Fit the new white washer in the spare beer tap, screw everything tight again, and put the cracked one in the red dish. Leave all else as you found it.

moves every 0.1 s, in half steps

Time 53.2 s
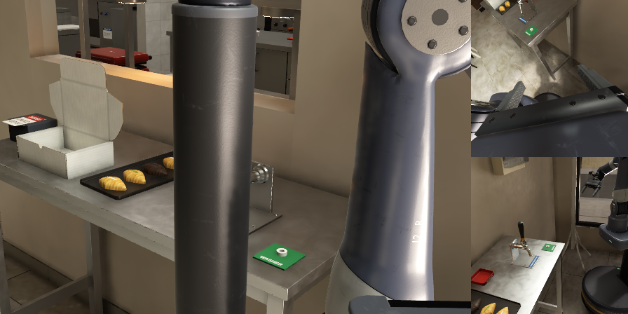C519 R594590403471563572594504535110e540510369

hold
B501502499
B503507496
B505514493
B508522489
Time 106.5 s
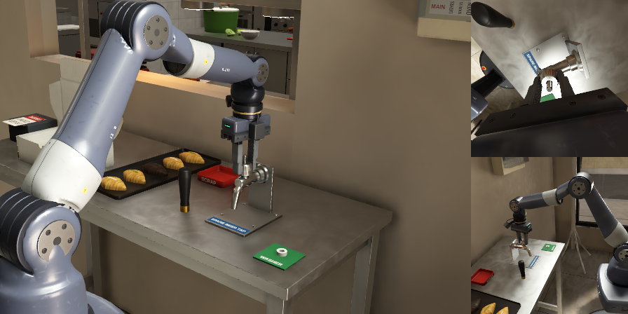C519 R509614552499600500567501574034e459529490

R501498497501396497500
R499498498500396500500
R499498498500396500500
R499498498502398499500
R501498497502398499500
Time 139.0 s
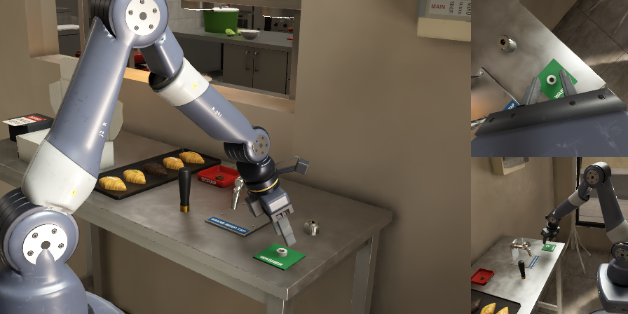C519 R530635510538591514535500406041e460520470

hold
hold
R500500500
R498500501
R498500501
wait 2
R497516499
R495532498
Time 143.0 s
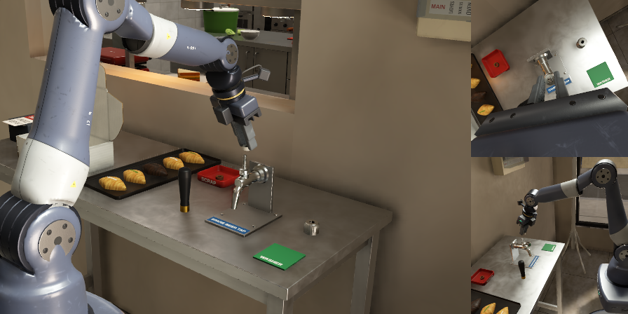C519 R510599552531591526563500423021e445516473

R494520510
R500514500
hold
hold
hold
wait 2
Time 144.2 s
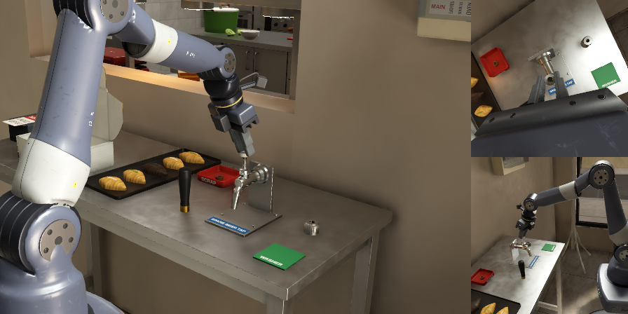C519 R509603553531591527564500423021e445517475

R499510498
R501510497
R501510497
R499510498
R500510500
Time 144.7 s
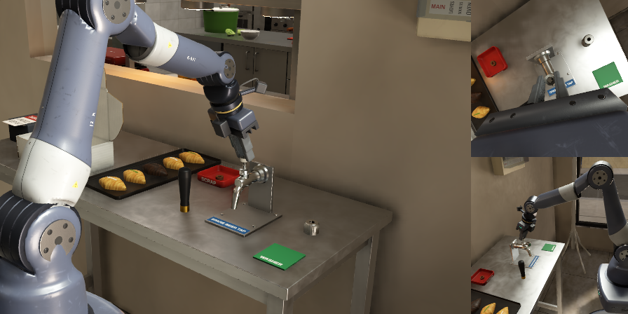C519 R509606553531591527564500423021e446517476

R500508500
R499508498
R499508498
R499510498
R501510497
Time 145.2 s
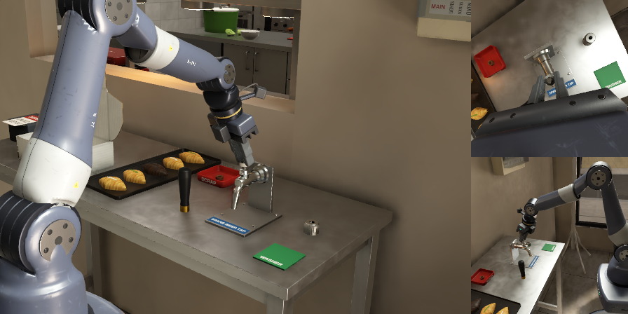C519 R509609553531591527564500423021e447518477

R501510497
R499508498
R499508498
R500510500
R502510499
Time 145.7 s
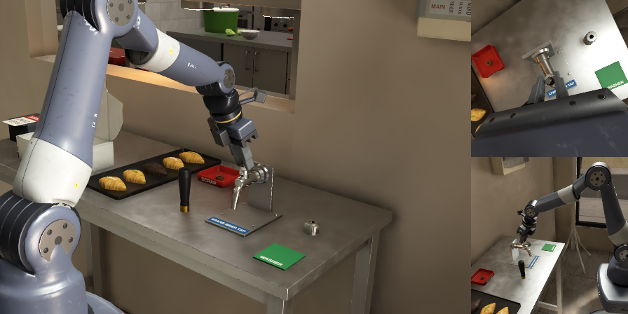C519 R509611553532591527564500423021e447518477

hold
R500500500
hold
hold
R501500497
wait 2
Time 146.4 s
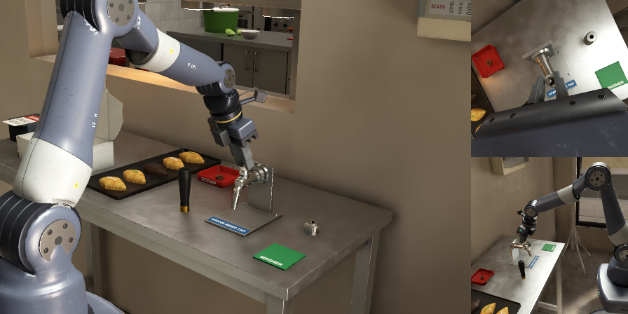C519 R509611553531591527564500423021e447518477

R499500498500500500513
hold
hold
hold
R501498497500500500520
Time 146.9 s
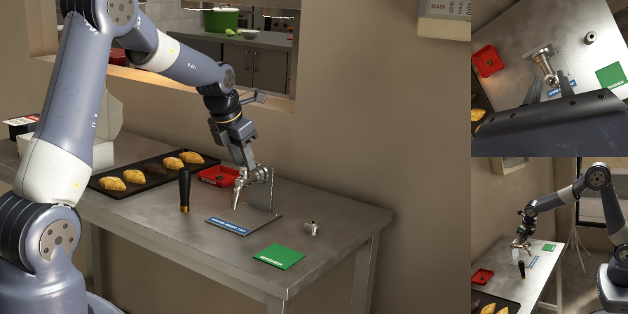C519 R509611553531591526564500423038e447518477

R501484497
R499464498
R501448497499500503500
R507438496497502504500
R532448488495508507500
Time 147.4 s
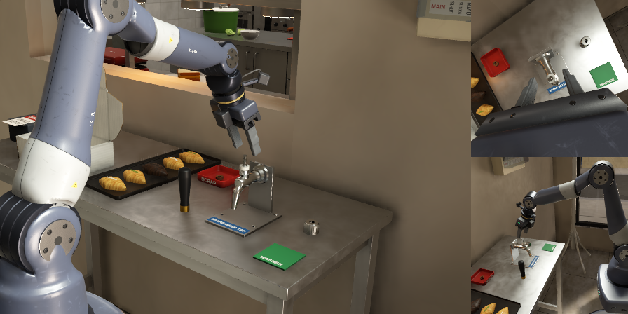C519 R511600552530592525563500423054e446517475

R559468479492514511500
R580494472489516514500
R589514467489518514500
R589536467489518514500
R585550469490518516500
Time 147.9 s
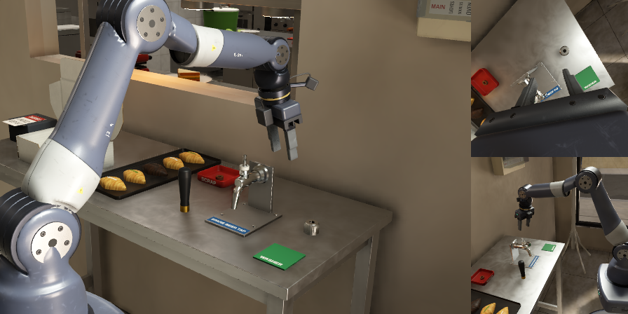C519 R533603544519597512550500413054e460524481

R576566472490516516500
R563576474492514515500
R546582481492510515500
R533586485492508515500
R520580490493504513500
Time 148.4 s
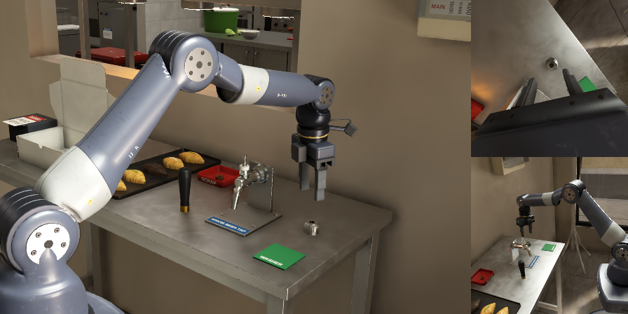C519 R547625539504600502540500408054e479541488

R508566494494502510500
R501548497497502506500
R499534498
R499516498
hold
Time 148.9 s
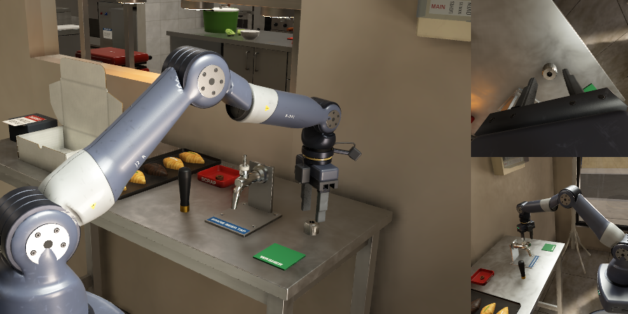C519 R548635539500600500539500408054e484548491

hold
hold
hold
R497498499501500502500
hold
R499498498500500500500
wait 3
R498510496
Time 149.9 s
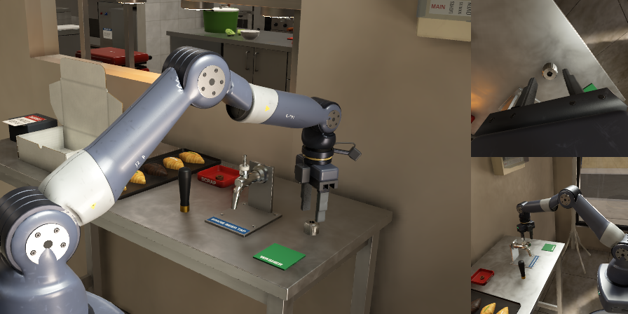C519 R548635539500600500539500408054e484548491

R498524496
R498532496
R499534498
R499528498
R499518498
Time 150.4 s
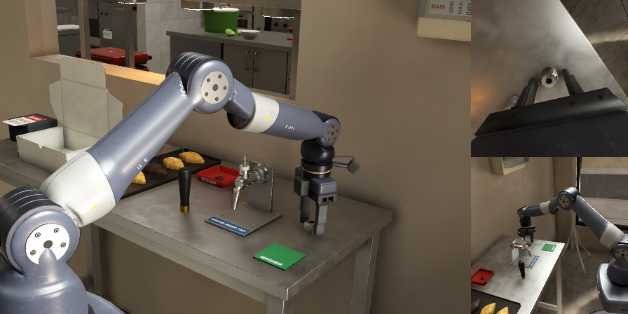C519 R548643539500600500539500408054e486551492

R499508498
hold
hold
R499498498500500500460
R499498498500500500460
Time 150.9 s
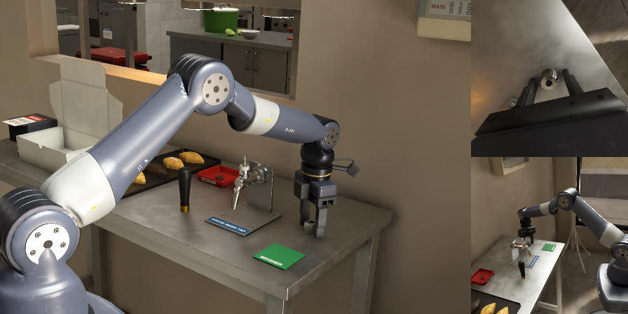C519 R548644538500600500539500408050e486551492

R499498498500500500460
R499498498500500500460
hold
hold
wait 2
R497480499
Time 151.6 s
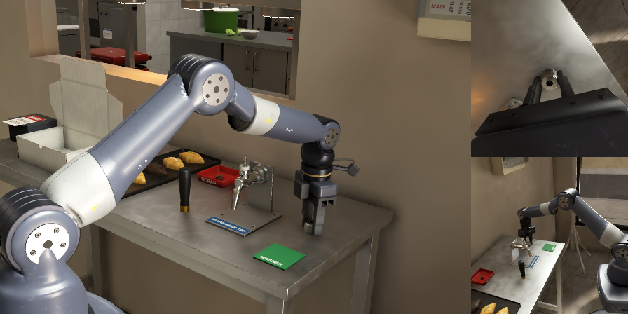C519 R548644538500600500539500408034e486551492

R496458500
R492432502500498500500
R484414504500496500500
R472404508500494500500
R461404511500492500500
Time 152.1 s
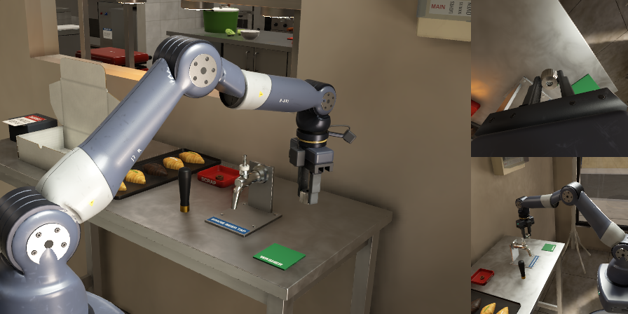C519 R543623540500600500543500409034e480543490

R447410516500490500500
R438416519500488500500
R430422521500486500500
R423430524500484500500
R416444525500482500500
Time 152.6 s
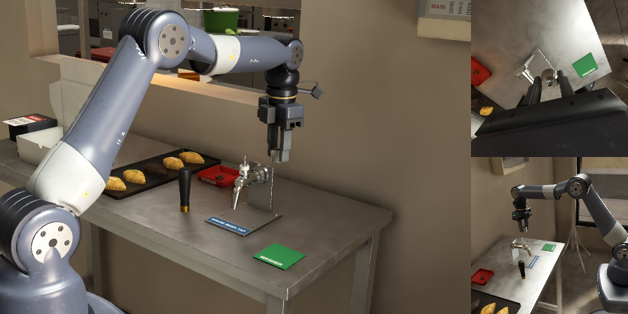C519 R525602546501600500554500416034e467531488

R415458526501482502500
R423480524501484502500
R438502519500486500500
R461520511
R484532504501496502500
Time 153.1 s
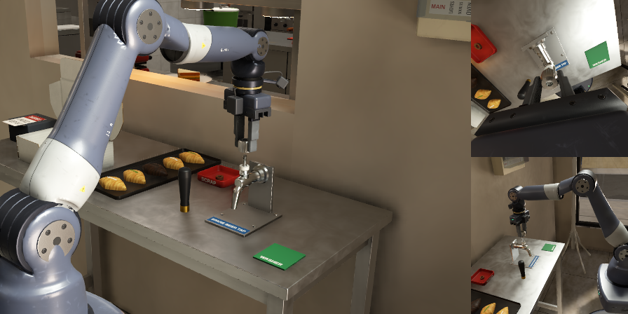C519 R509601552500600500564500423034e457526487

R496534500
R499528498500500500500
R499514498
R499504498
hold
hold
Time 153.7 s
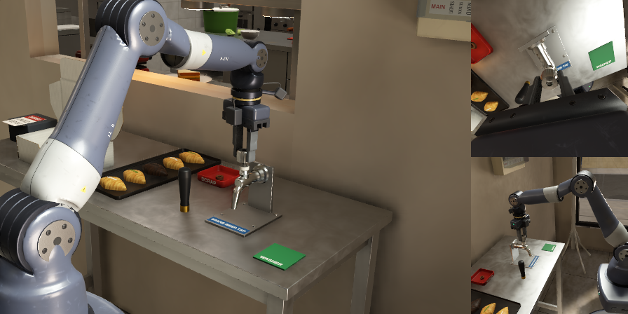C519 R508607552500600500564500423034e458527488

hold
R502500499
R502502499
R502504499
R501506497
R499508498
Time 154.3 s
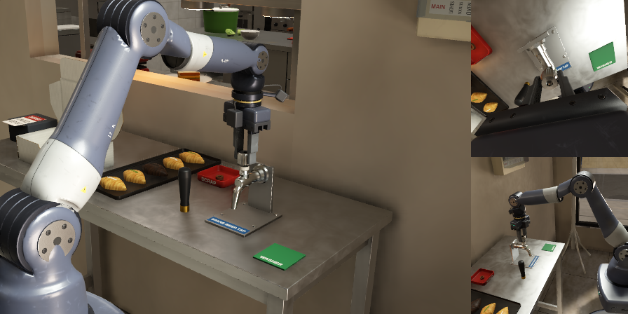C519 R509608552500600500564500423034e458527489

R499508498
R499508498
R499508498
R499508498
R499510498
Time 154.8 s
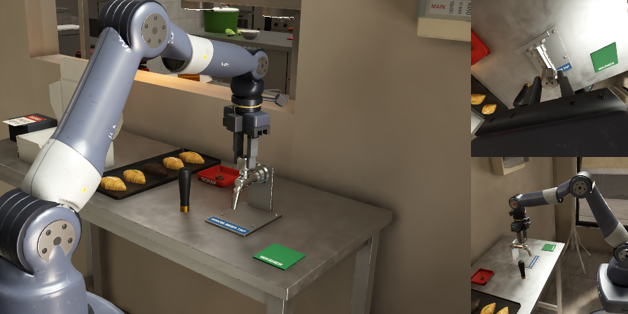C519 R509611552500600500564500423034e458528489

R501510497
R501508497
R499508498
R499508498
R499508498
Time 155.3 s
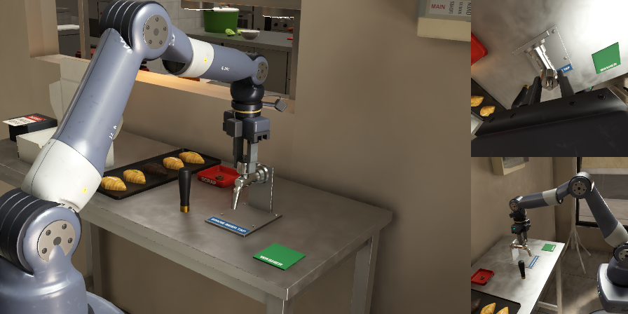C519 R509614552500600500564500423034e459528490

R499508498
hold
hold
R501508497500544500500
R501508497500586500500
R501508497500602500500
